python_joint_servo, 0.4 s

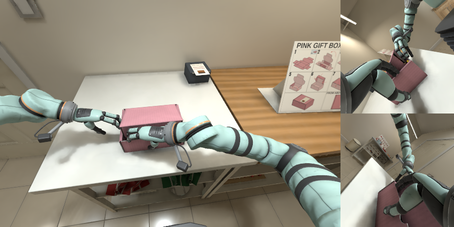R joints 51 41 -47 128 59 -55 28, 406 42 930, 24 42 -88, 27 84 48, 56, tips 12 5 104, 18 74 105, 4 73 105. L joints 95 75 -102 103 -18 46 68, 471 142 933, 1 -42 -91, 0 91 -42, 54, tips 13 -6 105, 18 -72 105, 3 -73 105. Torso joints 204. Base. Head -8 38. Camera 165 -12 1324, 67 -11 -74, -14 -99 2
right.servo_j([0.883, 0.709, -0.826, 2.242, 1.037, -0.958, 0.480])
right.gripper.move(0.056)
right.move_thumb(0.012, 0.005, 0.104)
right.move_index(0.018, 0.074, 0.105)
right.move_middle(0.004, 0.073, 0.105)
left.servo_j([1.665, 1.318, -1.787, 1.802, -0.308, 0.802, 1.186])
left.gripper.move(0.054)
left.move_thumb(0.013, -0.006, 0.105)
left.move_index(0.018, -0.072, 0.105)
left.move_middle(0.003, -0.073, 0.105)
torso.move(0.204)
base.move(0.000, 0.000, 0.000)
head.move(-0.140, 0.657)

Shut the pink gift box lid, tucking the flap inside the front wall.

right.servo_j([0.859, 0.707, -0.828, 2.298, 1.006, -1.002, 0.532])
right.move_thumb(0.012, 0.004, 0.104)
right.move_index(0.018, 0.073, 0.105)
right.move_middle(0.002, 0.072, 0.105)
left.servo_j([1.673, 1.303, -1.808, 1.796, -0.326, 0.792, 1.204])
left.gripper.move(0.039)
left.move_thumb(0.013, -0.006, 0.104)
left.move_index(0.018, -0.073, 0.105)
left.move_middle(0.005, -0.059, 0.104)
